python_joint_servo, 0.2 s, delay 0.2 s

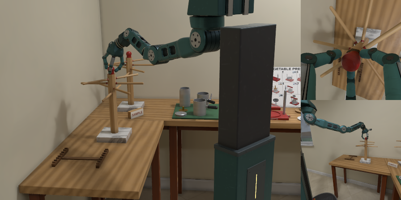R joints 7 68 46 25 -58 153, 800 -22 402, 33 11 -94, -89 -29 -35, 43, tips 0 -31 150, 26 15 151, -25 14 151. Torso joints 785. Base. Camera -895 1084 778, 75 -61 -27, -64 -77 -3
arm.servo_j([0.115, 1.181, 0.798, 0.441, -1.009, 2.676])
arm.gripper.move(0.043)
arm.move_thumb(0.000, -0.031, 0.150)
arm.move_index(0.026, 0.015, 0.151)
arm.move_middle(-0.025, 0.014, 0.151)
torso.move(0.785)
base.move(0.000, 0.000, 0.000)

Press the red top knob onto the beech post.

arm.servo_j([0.116, 1.177, 0.821, 0.437, -1.028, 2.685])
arm.gripper.move(0.058)
arm.move_thumb(0.000, -0.038, 0.152)
arm.move_index(0.032, 0.019, 0.153)
arm.move_middle(-0.032, 0.018, 0.153)
